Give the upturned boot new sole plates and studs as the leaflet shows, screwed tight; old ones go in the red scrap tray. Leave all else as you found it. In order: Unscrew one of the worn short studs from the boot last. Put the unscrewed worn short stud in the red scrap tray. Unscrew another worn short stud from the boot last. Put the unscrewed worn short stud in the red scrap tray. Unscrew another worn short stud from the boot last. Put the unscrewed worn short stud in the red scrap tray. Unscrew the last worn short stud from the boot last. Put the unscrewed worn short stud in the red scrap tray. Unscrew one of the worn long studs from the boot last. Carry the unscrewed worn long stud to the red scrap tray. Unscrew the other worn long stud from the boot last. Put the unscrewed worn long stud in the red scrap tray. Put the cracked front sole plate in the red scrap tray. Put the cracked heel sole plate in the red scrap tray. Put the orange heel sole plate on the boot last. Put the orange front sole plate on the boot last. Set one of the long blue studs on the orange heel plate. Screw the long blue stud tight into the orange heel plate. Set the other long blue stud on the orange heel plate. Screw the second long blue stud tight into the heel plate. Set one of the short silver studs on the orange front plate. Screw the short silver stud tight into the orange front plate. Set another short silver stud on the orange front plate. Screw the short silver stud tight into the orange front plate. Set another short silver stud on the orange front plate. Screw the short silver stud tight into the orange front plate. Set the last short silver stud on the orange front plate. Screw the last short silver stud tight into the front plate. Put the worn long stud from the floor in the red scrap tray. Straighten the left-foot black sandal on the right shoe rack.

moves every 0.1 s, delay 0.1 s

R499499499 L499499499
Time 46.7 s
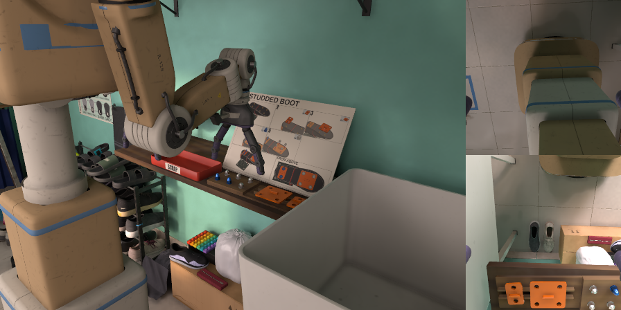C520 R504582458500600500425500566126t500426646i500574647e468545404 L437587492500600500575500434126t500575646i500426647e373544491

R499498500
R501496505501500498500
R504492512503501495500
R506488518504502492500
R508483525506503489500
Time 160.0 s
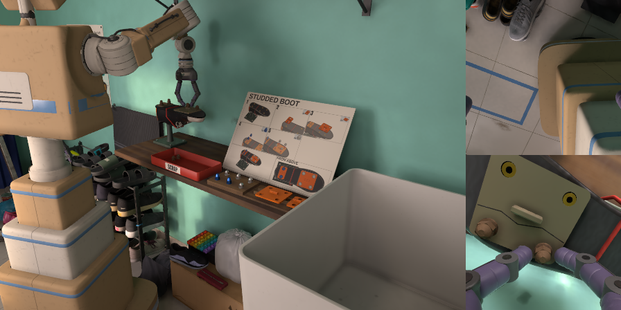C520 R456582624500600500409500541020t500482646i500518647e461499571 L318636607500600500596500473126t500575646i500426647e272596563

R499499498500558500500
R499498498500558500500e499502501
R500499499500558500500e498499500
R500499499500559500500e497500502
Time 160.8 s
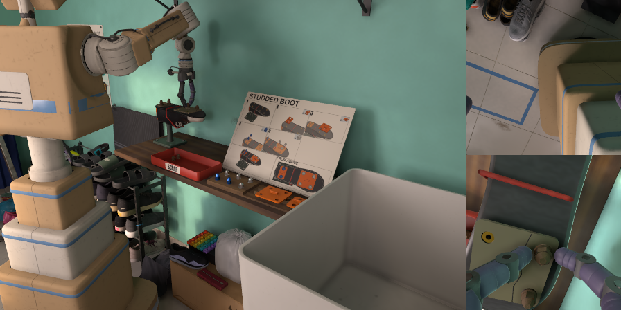C520 R456583624500600499555500584020t500482646i500518647e460501572 L318636607500600500596500473126t500575646i500426647e272596563

hold
R499498499500502500500
hold
Rt500505500i500495500
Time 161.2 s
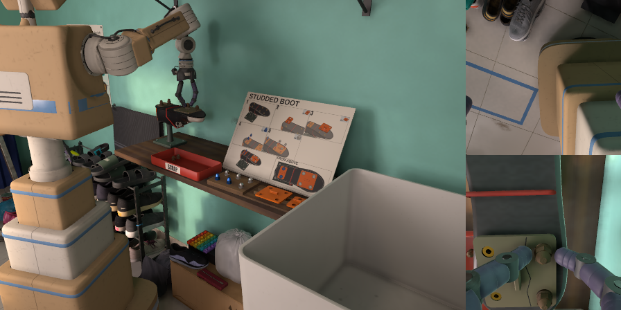C520 R456583624500600499570500571020t500482646i500518647e461502572 L318636607500600500596500473126t500575646i500426647e272596563

hold
Rt500505500i500495500
Ri500494500
Rt500504499i500494498
Rt500511495i500484492
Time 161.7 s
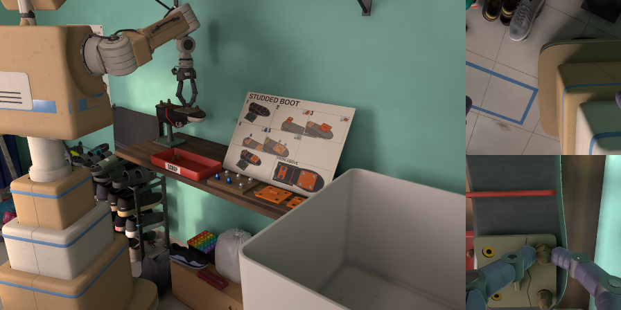C520 R456583624500600499570500571011t500486646i500514647e461502572 L318636607500600500596500473126t500575646i500426647e272596563

Rt500518491i500475486
Rt500520490i500473485
R499498498501496500500i500473485
R499498498501476500500
R499498498500454500500e495491499
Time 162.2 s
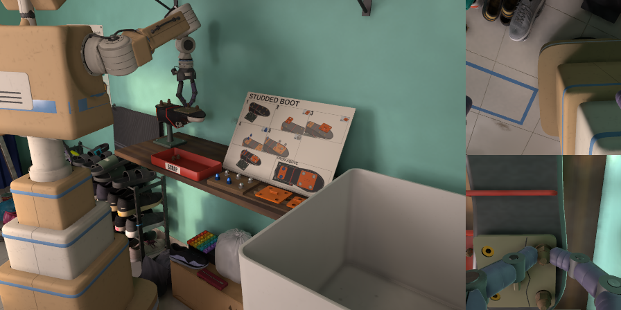C520 R456583624500600500569500573008t500488646i500512646e461502572 L318636607500600500596500473126t500575646i500426647e272596563

R499498499500442500500
R499498499500440500500
R499498499500441500500
R499498499500441500500
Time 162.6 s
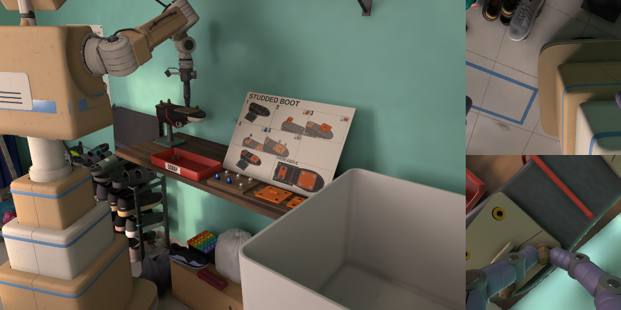C520 R456583624500600500490500599008t500488646i500512646e460498571 L318636607500600500596500473126t500575646i500426647e272596563

R499498499500440500500e498500501
R499498499501441500500
R499498499501441500500e500502501
R499498499500441500500e499503502
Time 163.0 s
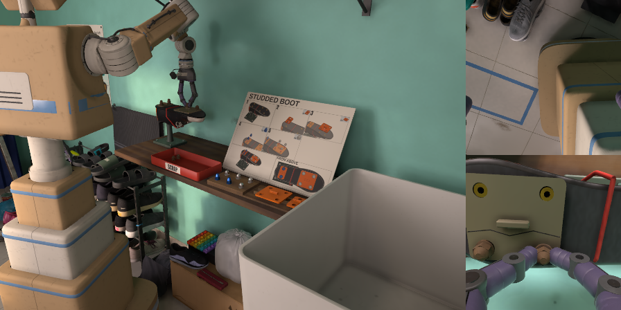C520 R456583624500600500423500564008t500488646i500512646e459496571 L318636607500600500596500473126t500575646i500426647e272596563

R499498499500440500500e498503503
R499498499500441499500e498502502
R499498499500441499500
R499498499500441500500e497500502
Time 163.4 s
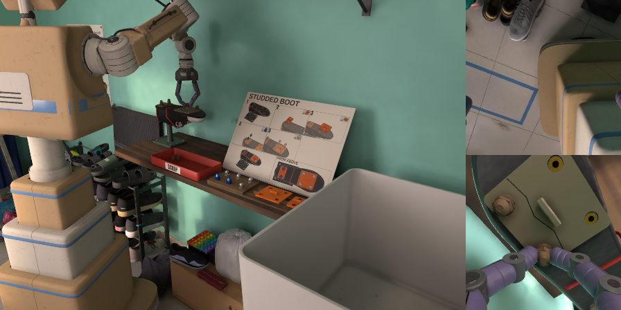C520 R456583624500600500404500473008t500488646i500512646e460497571 L318636607500600500596500473126t500575646i500426647e272596563

R499498499500440500500e499502502
R499498499500441500500e499503502
R499498499500440500500
R499498499500440500500e498501501
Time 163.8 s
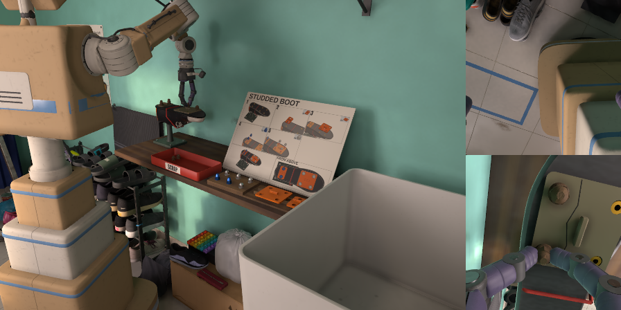C520 R456583624500600500450500414008t500488646i500512646e459497571 L318636607500600500596500473126t500575646i500426647e272595563

R499498498500440500500e499503502
R499498498500441500500e500503501
R499498499500441500500
R499498498500441500500e498500501
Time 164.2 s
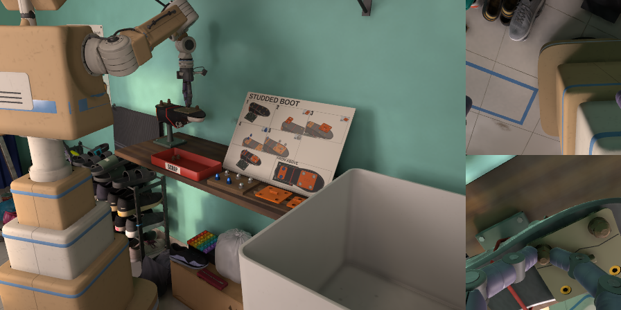C520 R456583624500600499545500410008t500488646i500512646e459497571 L318636607500600500596500473126t500575646i500426647e272596563

R499498498501441500500e500502501
R499498498500445500500
R499498498500466500500e498501502
R499498499500487500500
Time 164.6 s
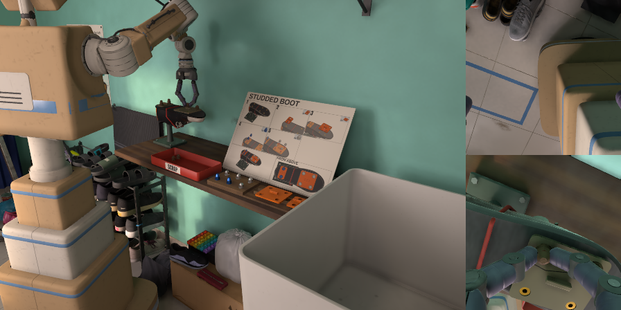C520 R456583624500600500595499470008t500488646i500512646e459496571 L318636607500600500596500473126t500575646i500426647e272596563

hold
hold
Rt500514493i500479490
R499498498500501500500t500505498i500493497
R499498498500504500500t500499500i500501500
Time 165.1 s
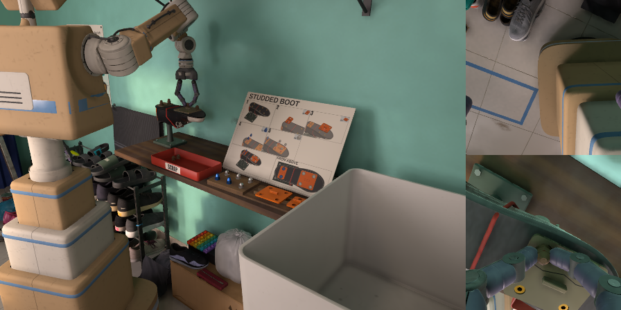C520 R456583624500600500597500475008t500488646i500512646e459497571 L318636607500600500596500473126t500575646i500426647e272596563

R499498498500511500500t500497500i500503500
R499498498500529500500t500496500i500503500
R500498499500547500500
R500499499500557500500
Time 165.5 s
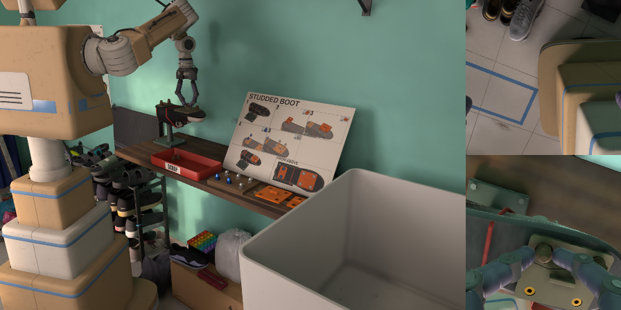C520 R456582624500600500585500447015t500484646i500516647e460497571 L318636607500600500596500473126t500575646i500426647e272596563

R499499499500558500500t500499500i500501500e500505502
R499499499500559500500t500499500i500501500e499501501
R500498499500558500500i500501500e498499501
R500499498500559500500t500499500i500501500
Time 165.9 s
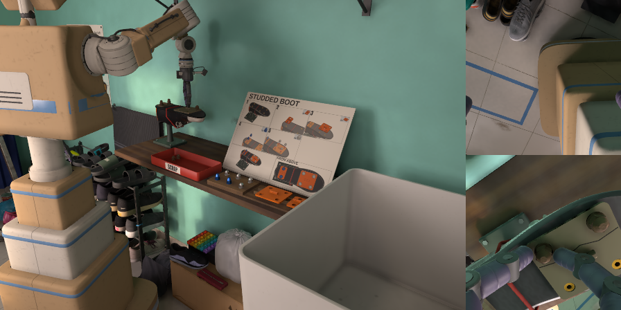C520 R456582624499600500515500401018t500482646i500517647e461499571 L318636607500600500596500473126t500575646i500426647e272596563

R499499498500558500500e498501502
R499499499500558500500
R499498499500558500500e498501502
R500499498500558500500e497500503
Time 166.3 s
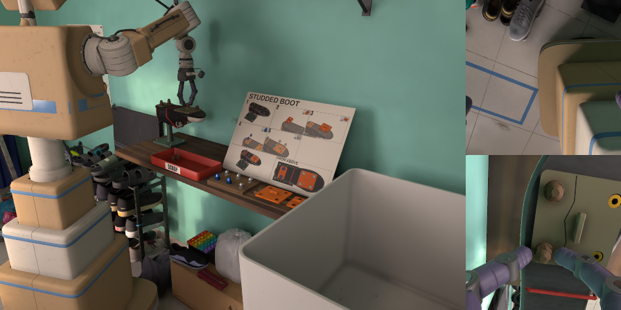C520 R456582624499600500435500424019t500482646i500518647e461500571 L318636607500600500596500473126t500575646i500426647e272596563

R499498498500558500500e497499502
R499498498500558500500e498501502
R499499499500558500500e497501503
R499499499500559500500e497501503
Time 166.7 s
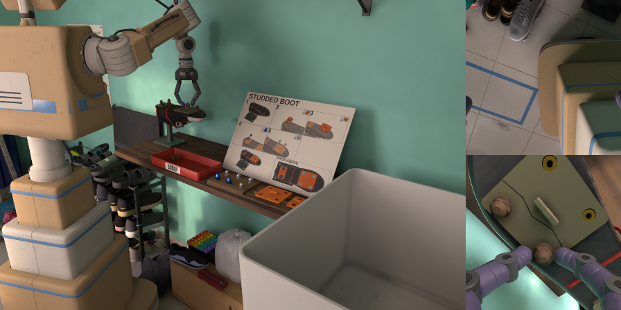C520 R456582624500600500400500499020t500482646i500518647e461500571 L318636607500600500596500473126t500575646i500426647e272596563

R499499499500558500500e497501502
R500499498500558500500e497501502
R500499498500560500500
R499498499500558500500e499502501
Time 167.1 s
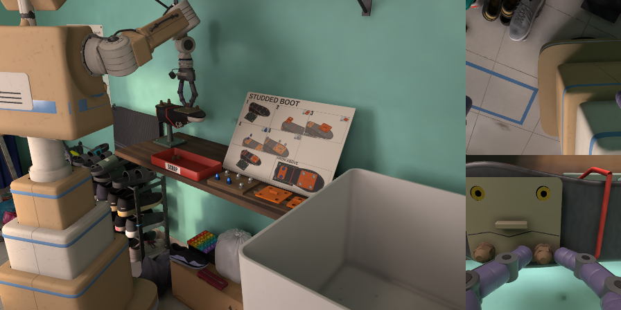C520 R456582624501600500434500575020t500482646i500518647e461499571 L318636607500600500596500473126t500575646i500426647e272596563

R499499499500559500500e497500502
R499499499500558500500e497500502
R499499498500559500500e499502501
R500499498500558500500
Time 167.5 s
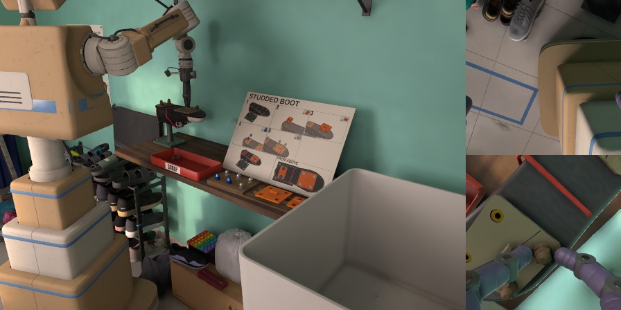C520 R456583624500600500514500599020t500482646i500518647e460500572 L318636607500600500596500473126t500575646i500426647e272596563

R500499499500555500500e500506502
R500499499500534500500
hold
hold
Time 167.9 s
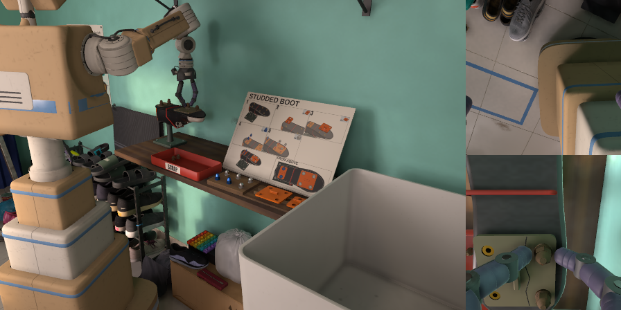C520 R456583624500600499570500571020t500482646i500518647e461501572 L318636607500600500596500473126t500575646i500426647e272595563

R499498498501500500500
hold
R499499498500500500500
R499499499t500505500i500495500
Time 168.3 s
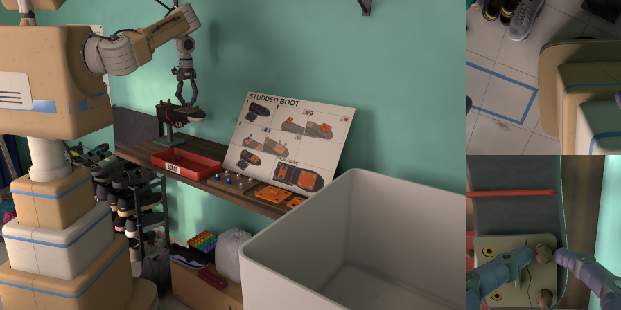C520 R456582624500600500570500571020t500482646i500518647e462501571 L318636607500600500596500473126t500575646i500426647e272596563

hold
Rt500505500i500495500
Rt500505500i500495500
Rt500504499i500493498
Rt500510495i500483492
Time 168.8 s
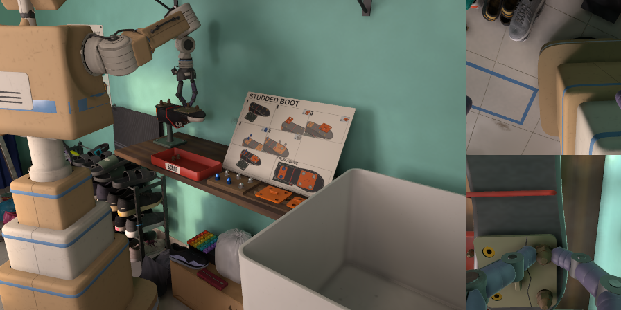C520 R456583624500600500570500571011t500486646i500514647e461501572 L318636607500600500596500473126t500575646i500426647e272596563

Rt500517491i500473485
Rt500518490i500472484
R499498498500496500500t500519491i500472485
R499498498500476500500t500518491
R499498499500454500500e495493500
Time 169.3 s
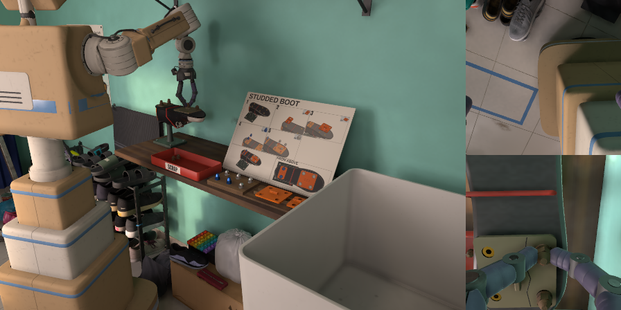C520 R456583624500600500569500573008t500488645i500512646e461501572 L318636607500600500596500473126t500575646i500426647e272596563

R499498499500444500500
R499498499500441500500
R500498499500441500500
R500498499500441500500
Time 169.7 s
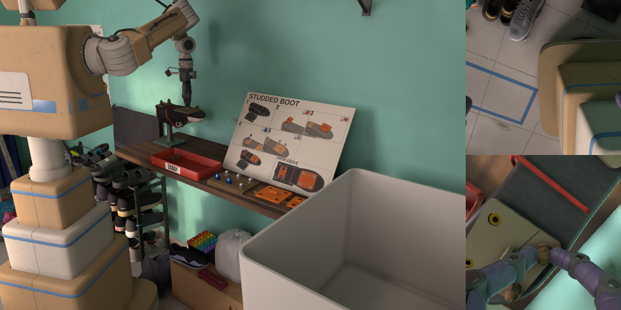C520 R456583624500600500501500600008t500488645i500512646e460498571 L318636607500600500596500473126t500575646i500426647e272596563

R499498499500442500500e498498500
R499498499500442500500e500503501
R499498499500442500500
R499498499500442500500e498500501
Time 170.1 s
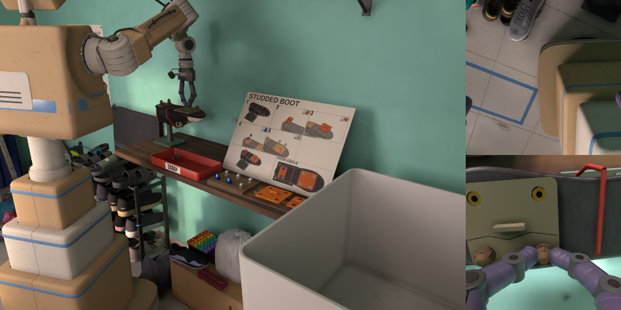C520 R456583624500600500424500566008t500488645i500512646e460497571 L318636607500600500596500473126t500575646i500426647e272595563

R499498499500442500500e499502501
R499498499500441500500e499503502
R499498499500441500500
R499498499500441500500e497500502
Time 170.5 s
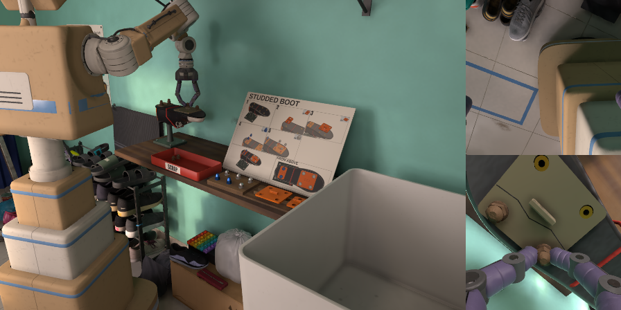C520 R456583624500600500400500497008t500488645i500512646e460497571 L318636607500600500596500473126t500575646i500426647e272596563

R499498499501442500500e499503502
R499498499501441500500e500503501
R499498499500441500500
R499498499500442499500e497500502
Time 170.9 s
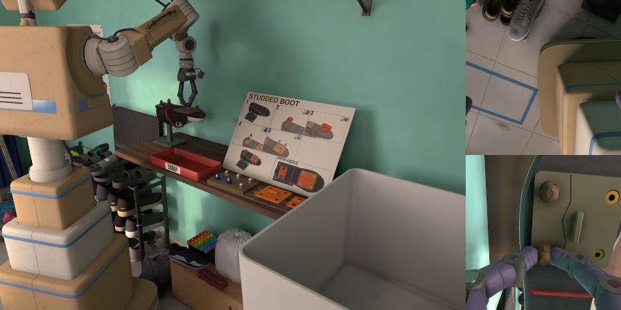C520 R456583624499600500438500421008t500488645i500512646e460497571 L318636607500600500596500473126t500575646i500426647e272596563

R499498499501441500500e500503502
R499498498500442500500e500504502
R499498498500441500500
R499498499500441500500e497500502
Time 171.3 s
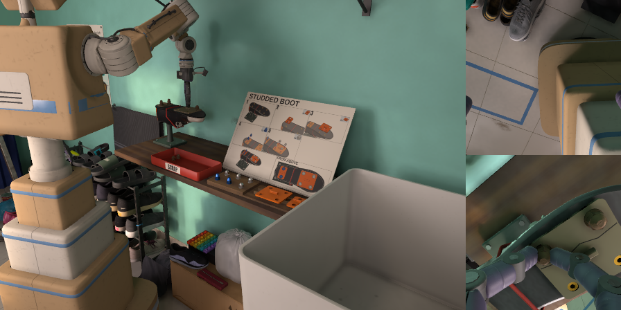C520 R456583624499600500519500402008t500488645i500512646e459497571 L318636607500600500596500473126t500575646i500426647e272596563

R499498498500442500500e499502501
R499498498500446500500
R499497498500464500500e499503502
R499496499
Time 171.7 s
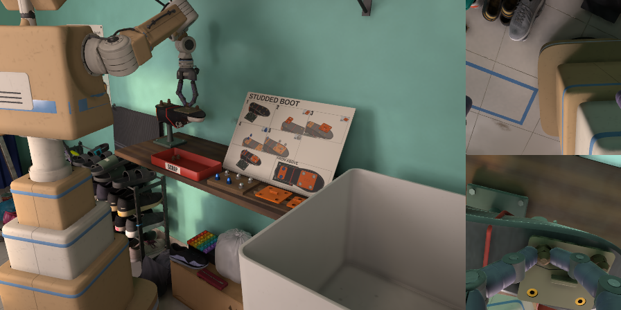C520 R456583624500600499591500459008t500488645i500512646e459496571 L318636607500600500596500473126t500575646i500426647e272596563

R500496498
R499495499
R499496499
hold
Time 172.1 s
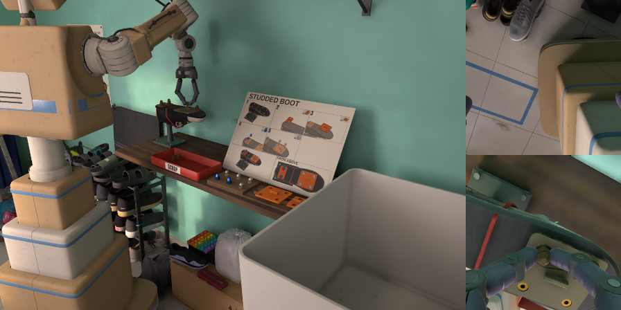C520 R456581624500600499595500469008t500488645i500512646e459497571 L318636607500600500596500473126t500575646i500426647e272596563

hold
R497491492501506500500
R494485483500516500500
R491488473500533500500e517493483
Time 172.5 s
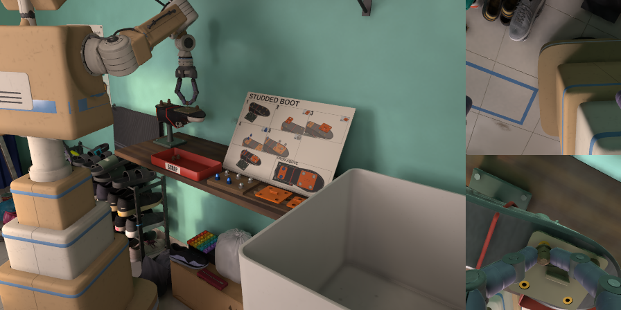C520 R456581624500600499595500468008t500488645i500512646e460496570 L318636607500600500596500473126t500575646i500426647e272596563

R488495465500548500500e521494479
R487498462500554500500e519494479
R486498461499557501500e518497480
R486499461499558501500e515496480
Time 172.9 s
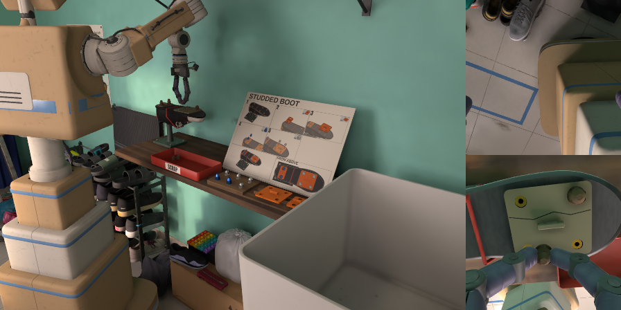C520 R451577610500600501557500418008t500488645i500512646e469492561 L318636607500600500596500473126t500575646i500426647e272596563

R486499462499557501500e513498482
R487502462499557500500e511498484
R487506462499558500500e509498486
R489514466499557501500e509505491
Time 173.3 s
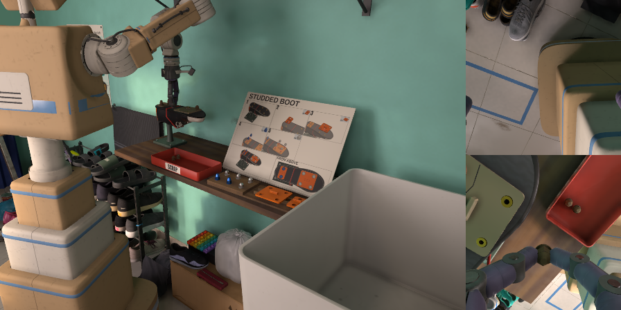C520 R446577596500600501487501401008t500488645i500512646e475491552 L318636607500600500596500473126t500575646i500426647e272596563

R491522470499557501500e510513497
R495529477499557501500e508519503
R497533483499556501500
R499535486500557501500
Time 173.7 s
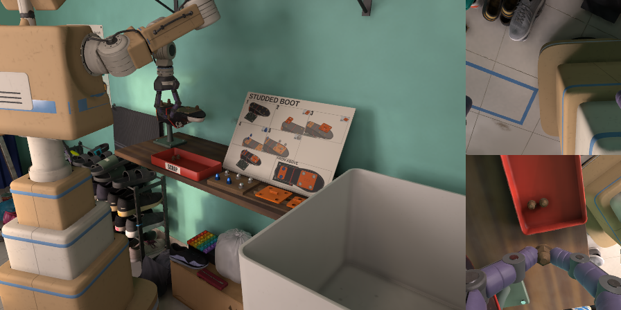C520 R442587582500600501412501452008t500488645i500512646e479495550 L318636607500600500596500473126t500575646i500426647e273596563

R499536488500557501500
R499536488500556502500
R499535488500554501500
R500531491500537500500
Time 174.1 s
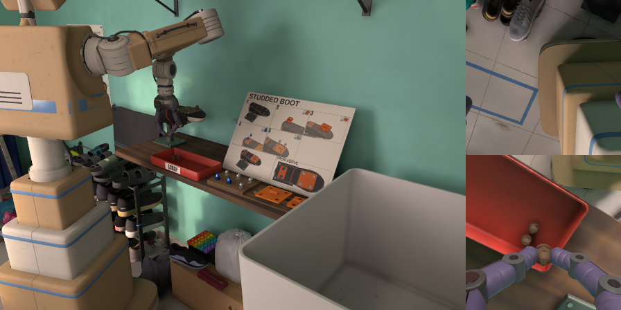C520 R442601578499600500403499524008t500488645i500512646e482507552 L318636607500600500596500473126t500575646i500426647e272596563

R499525494500519500500
R499514496500507500500
hold
R499499499501500500500
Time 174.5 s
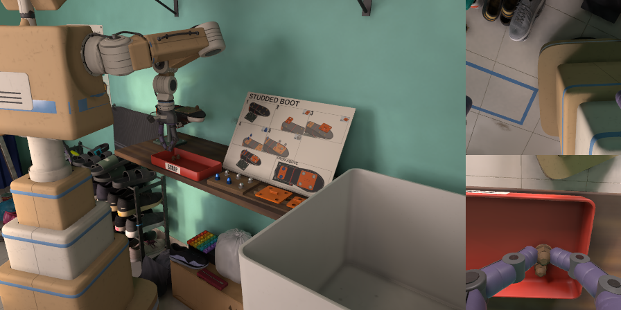C520 R442614574499600500424499565008t500488645i500512646e483516554 L318636607500600500596500473126t500575646i500426647e272596563

hold
hold
R499507500
R499515500500500499500e498517506
